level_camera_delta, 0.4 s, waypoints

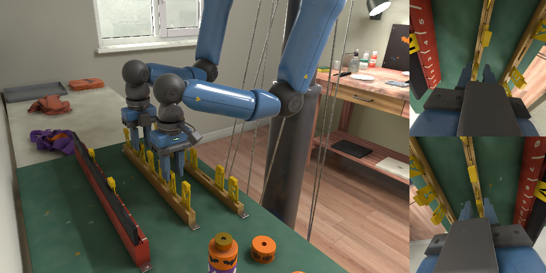R -193 414 823, 0 100 0, -83 0 -56, 29. L -81 413 659, -1 100 0, 83 1 56, 29. Base. Camera 515, 0 42 91, 100 -1 0

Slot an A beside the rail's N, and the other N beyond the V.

R500500500500500500471 L500500500500500500471
